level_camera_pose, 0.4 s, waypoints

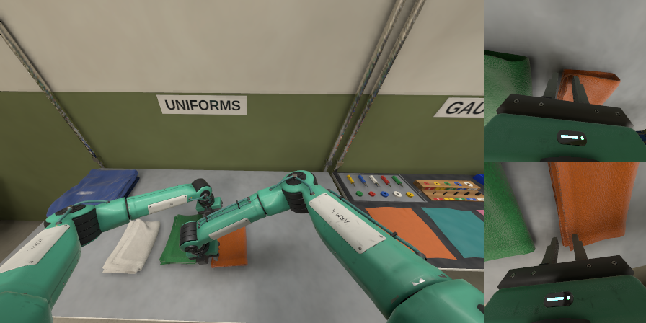R -124 724 249, 19 98 3, 98 -19 5, 28. L -130 724 430, 19 98 -4, 98 -19 7, 28. Base. Head 0 40. Camera 1561, 0 64 76, 100 0 0
R469681312519598503598481505028 L467681357519598496598481507028 B500500500 E500500

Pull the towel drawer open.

R468679312510599503599489502028 L465679357510599496599491504028
